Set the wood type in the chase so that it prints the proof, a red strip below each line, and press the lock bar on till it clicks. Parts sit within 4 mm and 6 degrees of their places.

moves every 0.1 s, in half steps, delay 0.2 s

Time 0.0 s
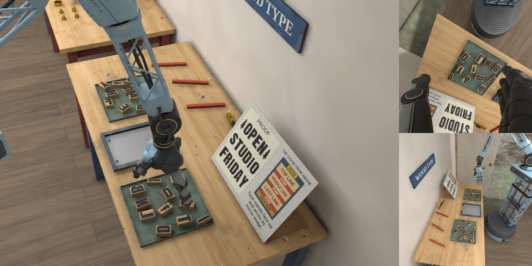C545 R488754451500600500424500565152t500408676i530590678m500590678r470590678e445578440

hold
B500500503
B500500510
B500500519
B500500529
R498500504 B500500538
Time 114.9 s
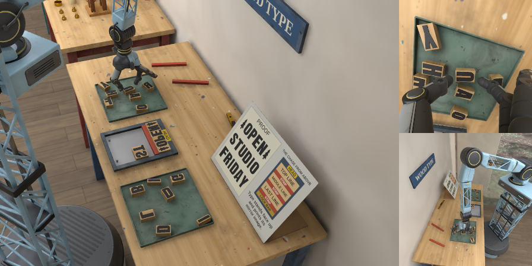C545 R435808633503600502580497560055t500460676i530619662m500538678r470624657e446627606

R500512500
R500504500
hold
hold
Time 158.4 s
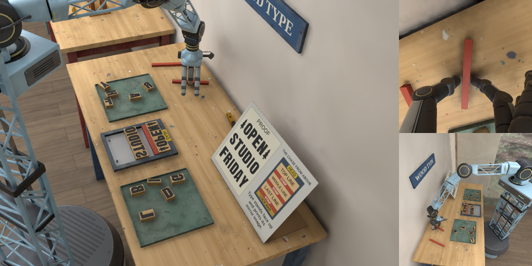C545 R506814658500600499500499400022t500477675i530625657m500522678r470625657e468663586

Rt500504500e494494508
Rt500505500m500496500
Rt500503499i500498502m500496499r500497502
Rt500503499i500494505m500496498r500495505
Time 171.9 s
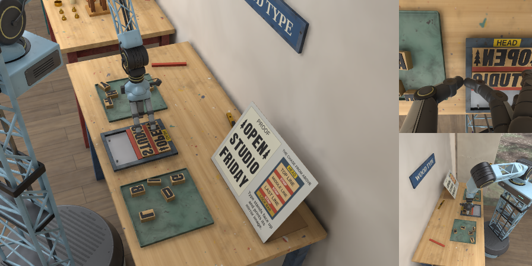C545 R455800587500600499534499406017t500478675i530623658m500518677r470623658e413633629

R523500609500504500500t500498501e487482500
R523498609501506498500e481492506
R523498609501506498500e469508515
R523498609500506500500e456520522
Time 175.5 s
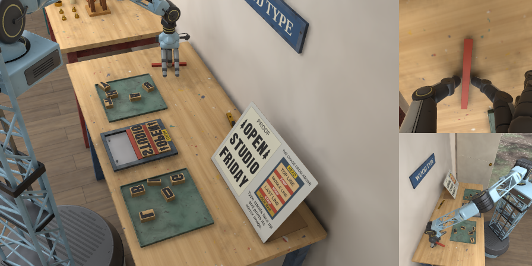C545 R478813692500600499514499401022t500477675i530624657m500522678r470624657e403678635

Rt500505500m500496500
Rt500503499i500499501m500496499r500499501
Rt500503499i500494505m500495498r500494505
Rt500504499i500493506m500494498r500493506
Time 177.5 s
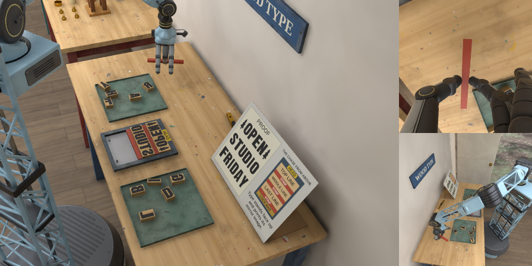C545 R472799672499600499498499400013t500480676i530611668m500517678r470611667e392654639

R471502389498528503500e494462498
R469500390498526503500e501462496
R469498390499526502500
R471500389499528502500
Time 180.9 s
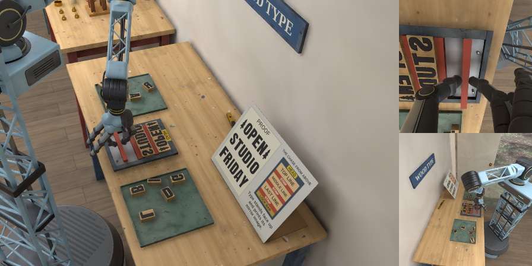C545 R437806542495600507409498459013t500480676i530611668m500517678r470611667e434658621

R500510500
R501508496
R502506494
R502506497498500499500
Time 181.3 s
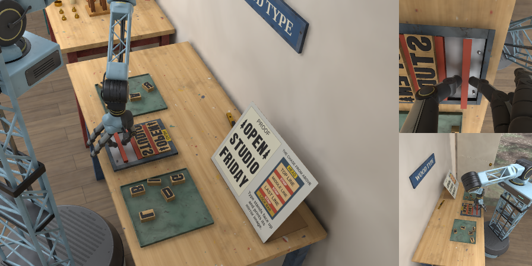C545 R437808542495600506409498459013t500480676i530611668m500517678r470611667e434660621

R501506498497500498500
R500508500495500496500
R499510502494500498500
R499510502492500497500
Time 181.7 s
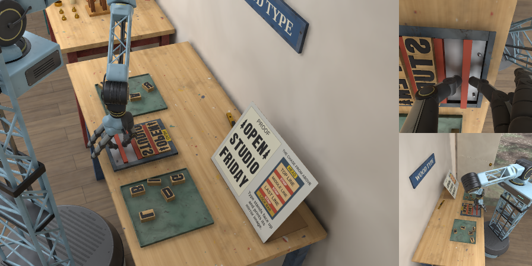C545 R437809541496600505409498459013t500480676i530611668m500517679r470611667e433661622

R499508502492500497500
R499506502495500496500
R499504502497500498500
hold
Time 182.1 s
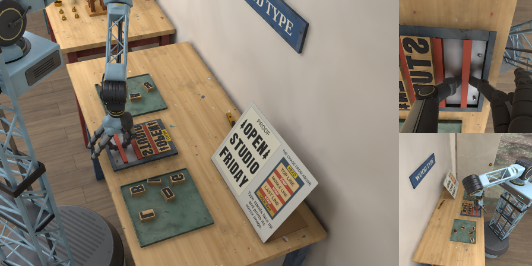C545 R437811542498600500409498459013t500480676i530611668m500517679r470611667e428662624

hold
hold
Rt500501500m500497499
Rt500499500m500499500
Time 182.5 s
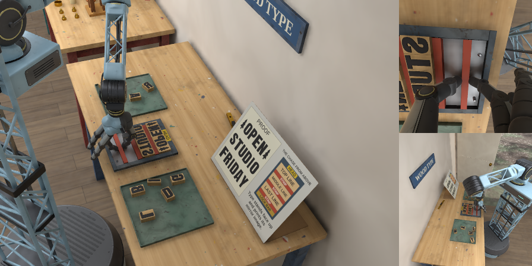C545 R437812542499600499409499459013t500480676i530611668m500517679r470611667e428663625

Rm500501500
R500496500m500501500
R500482500t500499500m500502500e496486502
R500466500e495472504
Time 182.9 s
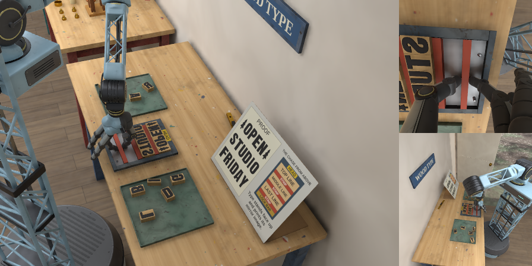C545 R437811542499600499409499459016t500479676i530611668m500518679r470611667e428662625

R502462501500490500500t500495500i500504497m500505500r500504497
R503470502500478500500t500497500i500509493r500508494
R505482504500458500500i500511492m500503499r500510492
R508494503500438500500i500509493r500509493e441542529
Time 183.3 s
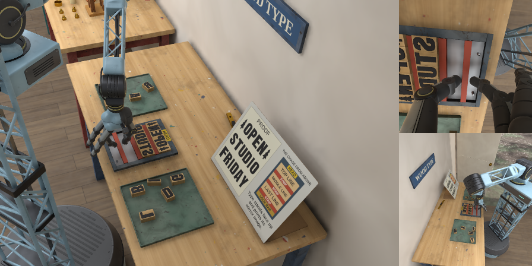C545 R438804542499600499414499449023t500476676i530616664m500522679r470616664e425657627

R508500503500426500500i500506495r500506495e429560532
R509500504500422500500r500504497e426562530
R509500504500422500500e427562525
R510502503500422500500i500502498e428566519
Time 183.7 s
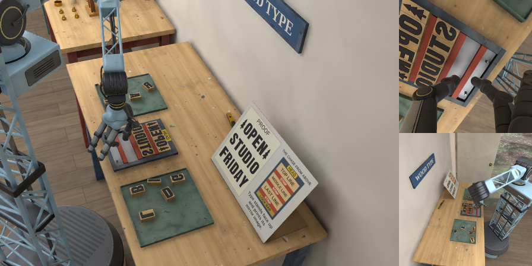C545 R439803543499600498448498415023t500476676i530623659m500522678r470624658e410668633

R510502503500422500500i500503497e430570513
R509500504500424500500e432568507
R508500503500430500500e438564504
R506500502501440498500e450554500
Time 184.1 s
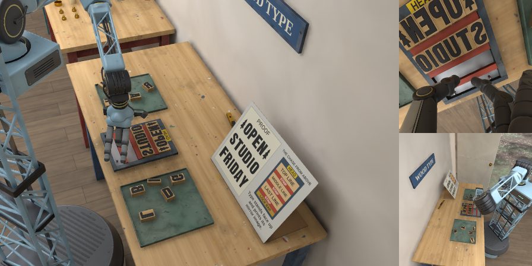C545 R441804544500600498504498400024t500476676i530622659m500522678r470625657e395682637

R504500501503458500500
R504500501502476501500
R503504500500490500500i500504496e490516497
R500508500
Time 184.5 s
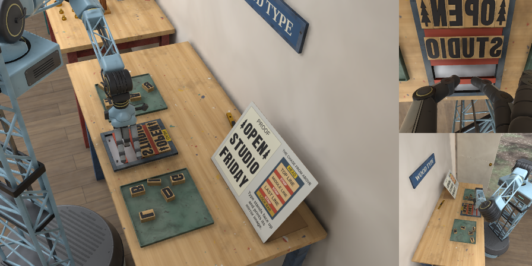C545 R443803544500600498537498407024t500476676i530622659m500522678r470625657e388690636

R497506500
R500504500500500500500
hold
hold
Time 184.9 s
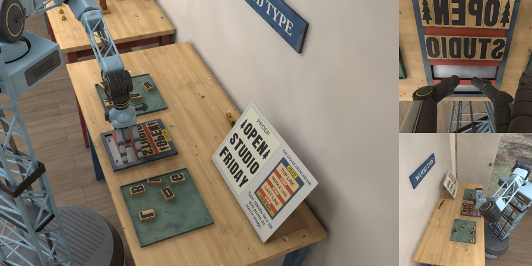C545 R442805544501600498539498408024t500476676i530622659m500522678r470625657e387692636

hold
R498514499502500501500t500497499m500503500
R497526500t500493499m500506500
R499530502t500490499m500509500
R498526499t500489500m500511500e498520493
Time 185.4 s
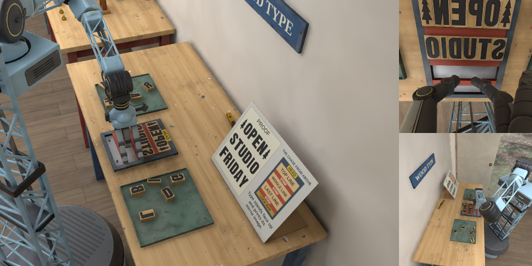C545 R442807544500600499539499408026t500475676i530622659m500524678r470625657e388693636

R491516496t500489500m500511500
R485506494
R483500492501500498500
R486500492
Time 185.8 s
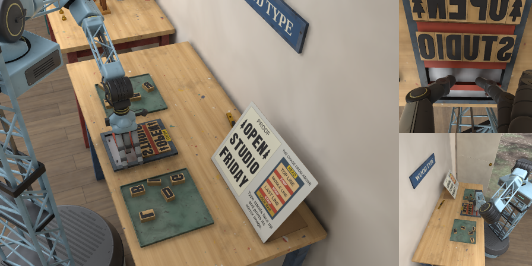C545 R441811544500600499539499408050t500463676i530622659m500536678r470625657e387696635

R489500494
R491500496
hold
hold
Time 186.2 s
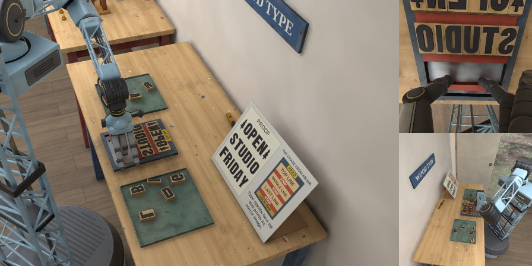C545 R438811543501600500539499408055t500460676i530622659m500538678r470625657e386697635

hold
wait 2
R502498501
R506492502t500499500
R504476501e503488502
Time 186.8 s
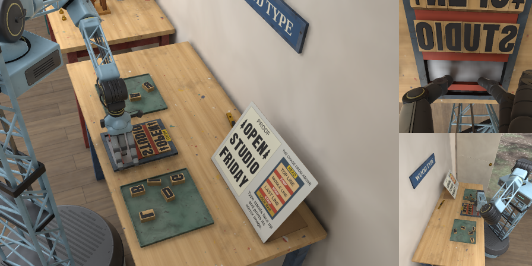C545 R438811542501600500539499408055t500460676i530622659m500538678r470625657e386697635

R499460504e494476508
R493450522500496500500e475458517
R487452545500494500500e453444523
R475470574499490502500e422438524
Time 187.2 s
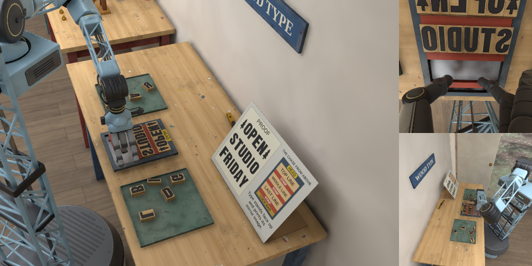C545 R438805543501600500539499408056t500459676i530622659m500538678r470625657e384691637

R467488595499488502500e403434523
R465498608498486499500e392436515
R465498608498486499500e396434510
R463496607500486500500e403438503
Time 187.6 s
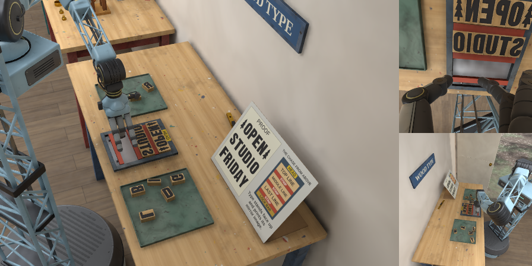C545 R432800560500600499546499411056t500459676i530622659m500538678r470625657e364678641

R463496607500486500500e412440497
R465498608500486500500e416442495
R465498608500486500500e428446494
R465496608500486500500
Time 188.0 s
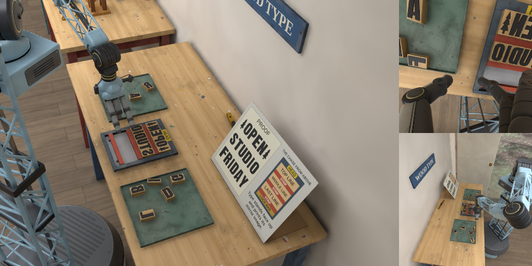C545 R424799583501600498555498417056t500459676i530622659m500538678r470625657e345664641

R465496608500486500500e440450488
R465498608500486500500e441462486
R463496607500486500500
R463496607500484500500
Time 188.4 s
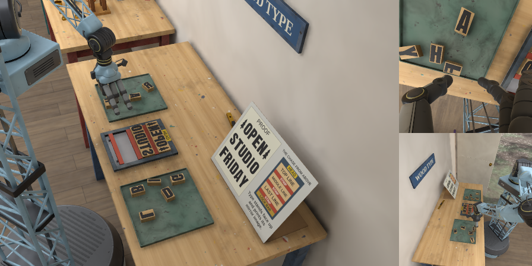C545 R416799607501600498564497423056t500459676i530622659m500538678r470625657e331654639

R467498605501486498500e462474487
R468498596501488498500e467484488
R472500579500490500500e474494491
R483508550500492500500
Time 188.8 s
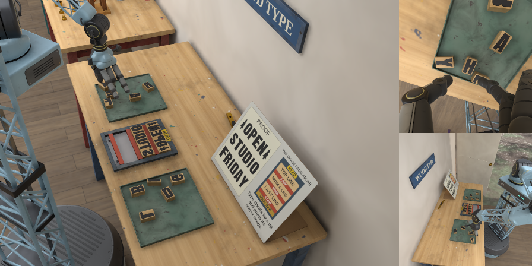C545 R408798632502600498572497431056t500459676i530622659m500538678r470625657e324648636

R492518524
R497518508
R502512501
hold
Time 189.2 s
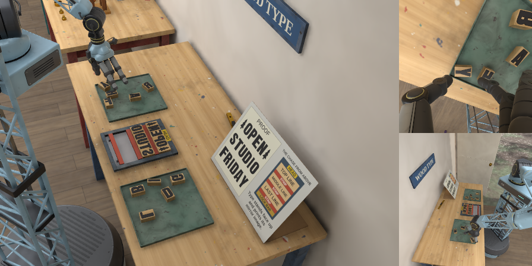C545 R405800639503600497575496433056t500459676i530622659m500538678r470625657e322650635

R500502500
hold
hold
R501500498
hold
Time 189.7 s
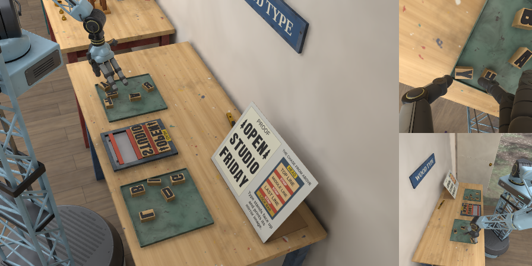C545 R405801639502600498575497433056t500459676i530622659m500538678r470625657e323650636

hold
hold
R497512500
R496524502
R497532500e499526502
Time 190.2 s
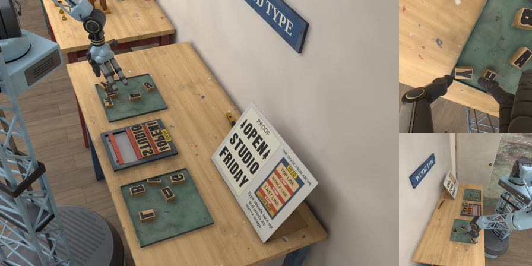C545 R405801639503600498575497433056t500459676i530622659m500538678r470625657e323651636

R500532500500502500500e499528502
R500530500
R500522500
R501512498
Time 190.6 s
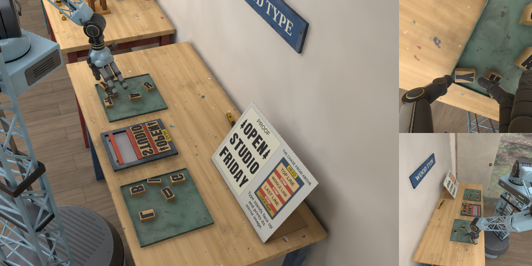C545 R405808639502600497574496433056t500459676i530622659m500538678r470625657e324657636

hold
hold
Rt500501500i500503498m500498500
Rt500505500m500495500
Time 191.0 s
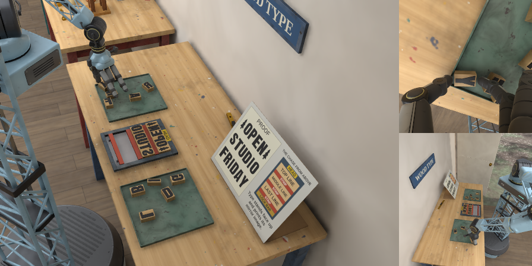C545 R405810639502600497574497433056t500459676i530622659m500538678r470625657e324658636

hold
Rm500495500
Rt500505500m500495500
Rt500501500i500499501m500497500r500499501
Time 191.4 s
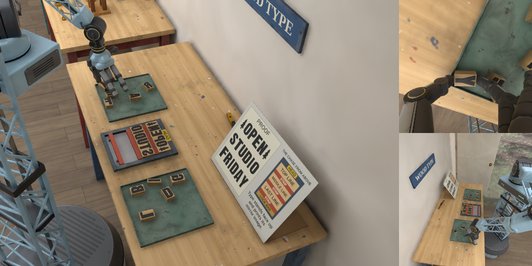C545 R405810639502600498574497433047t500463676i530625657m500534678r470625657e324658636

Rt500501500i500496504r500497502
Ri500494505r500496503
Rr500496503
Rr500495504
Ri500497502r500495504
Ri500497502m500497499
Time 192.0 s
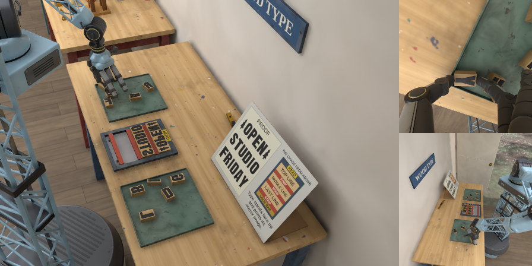C545 R405810639502600498574497433048t500463676i530618662m500534678r470620661e324658636

R500492500t500502500i500496503m500496499r500496503
R500482500t500504500i500496503m500495499r500496503
R501462498t500504499i500496503r500496503e491474496
R503448492500498500500r500497502
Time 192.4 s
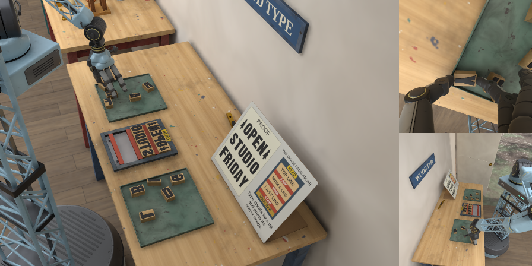C545 R405809640502600498574497433047t500463676i530614665m500534678r470615665e324656636

R510450473500488500500
R519464447500478500500i500498501m500495499r500498501
R530480423500468500500e502512501
R535492406500462500500e500536503
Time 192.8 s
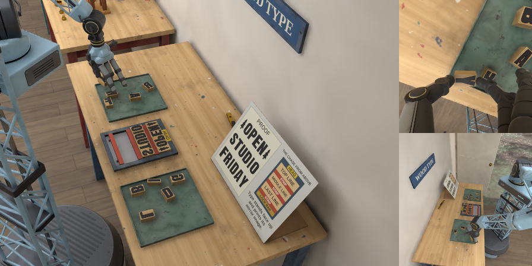C545 R406800635503600498578497437047t500464676i530612667m500534678r470612667e323649635

R535498399498460499500e505548504
R538498399498458499500e508556506
R538498401499458502500e515570504
R537500400499460502500e518576503
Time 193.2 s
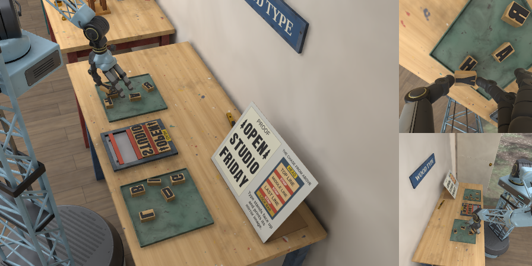C545 R415798613504600499594496466047t500464676i530610667m500534678r470610668e323659636

R537498400500460500500e522580501
R538498399500460500500e530586500
R538498399500460500500e537590497
R537498400500460500500e542594494
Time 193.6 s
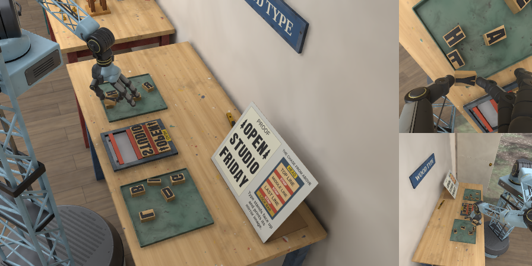C545 R422798594504600500600496492047t500464676i530610667m500534678r470610668e328676636

R535498402500460500500e553592492
R535498406500462500500e572572496
R533500415500466500500e591538505
R526502427500470500500e600510509
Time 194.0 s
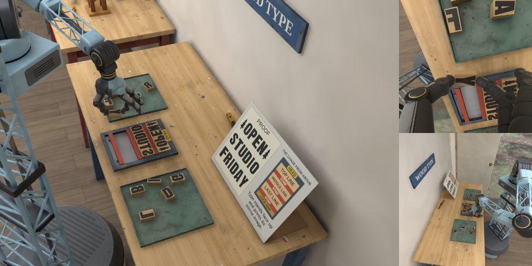C545 R430797571504600501597496526047t500464676i530610667m500534678r470610668e339695635

R517510453499482502500e570506507
R507518478499492502500e531514498
R500518493
R501514498
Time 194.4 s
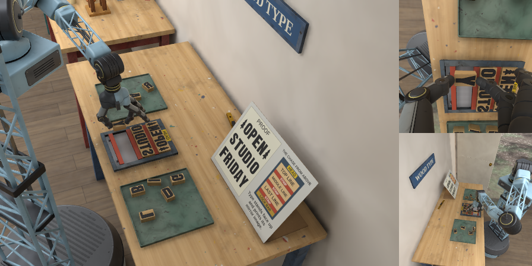C545 R435799560503600502592497540047t500464676i530610667m500534678r470610668e354698636

R501510498
R500508500
hold
R500502500
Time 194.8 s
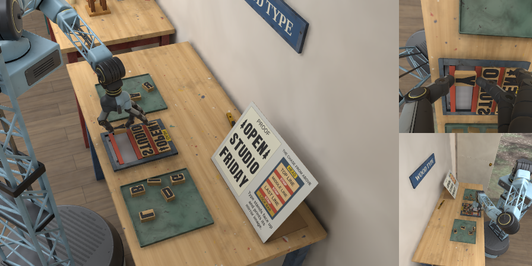C545 R435801559503600502591497540047t500464676i530610667m500534678r470610668e354699636

hold
hold
hold
R499510502498500499500
R499520502
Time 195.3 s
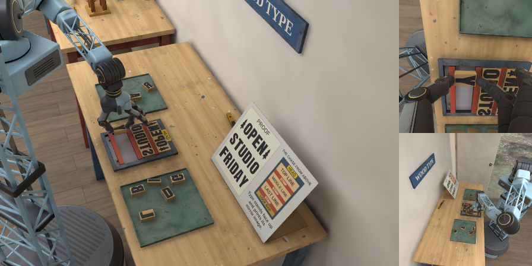C545 R435802560503600502592497540047t500464676i530610667m500534678r470610668e354700636

R499524502e502502501
R499520502e511492506
R498514503e516480509
R496510502e517476510
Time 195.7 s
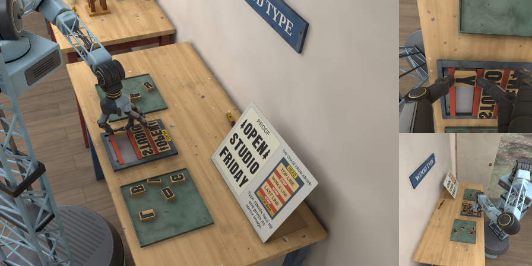C545 R434806560503600501591497540047t500464676i530610667m500534678r470610668e355700636

R498506503e511484506
hold
hold
hold
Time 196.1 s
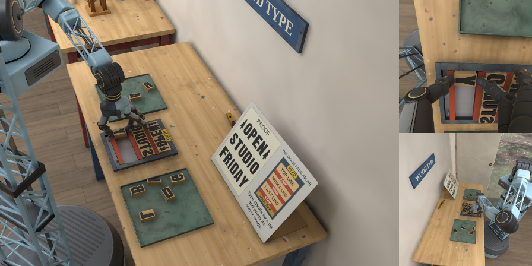C545 R434808561503600501591497540047t500464676i530610667m500534678r470610668e357697637

Rt500501500m500497500
R500502500t500499500m500499500
R500504500m500501500
R500500500t500499500
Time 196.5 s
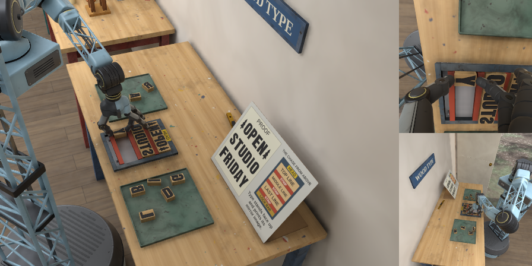C545 R434808561503600501591497540047t500463676i530610667m500534678r470610668e357697637

R500484500m500501500
R501466506t500497500i500503498m500503500r500503498
R504460528t500497500i500508494m500504500r500508494
R508464556500502500500t500497500i500510493r500510493
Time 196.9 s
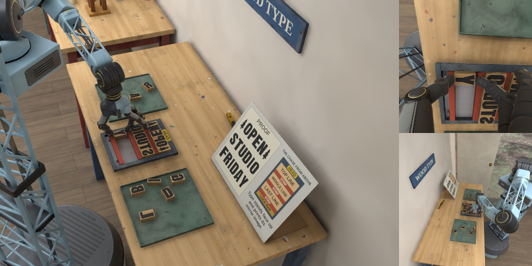C545 R434806561503600501591497540049t500463676i530611667m500535678r470610668e357694638

R514478582500504500500i500509494r500509493e468438513
R517490598500504500500i500507495r500507495e470440510
R517496605500504500500i500504497r500504496e471442509
R519494606500504500500e475446507
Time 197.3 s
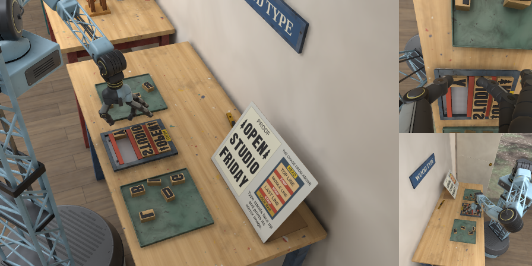C545 R436800574503600501592496538055t500460676i530622660m500538678r470621660e352681640

R517494605500504500500e479450505
R514494605500504500500r500503497e483456502
R516494606501504498500i500501499r500503497e487466500
R517496602501504498500r500503497e492470501
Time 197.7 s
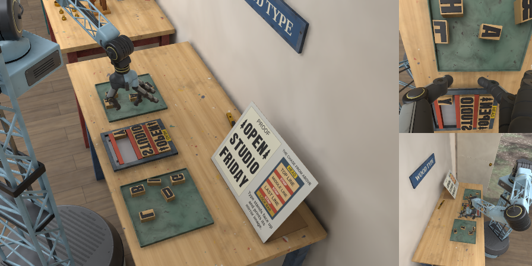C545 R439799597503600501593497535055t500460676i530624658m500538678r470619662e348670641

R513496590500504500500e497478500
R512500571r500503497e497488500
R508508546503502500500i500502498r500503497
R503516522
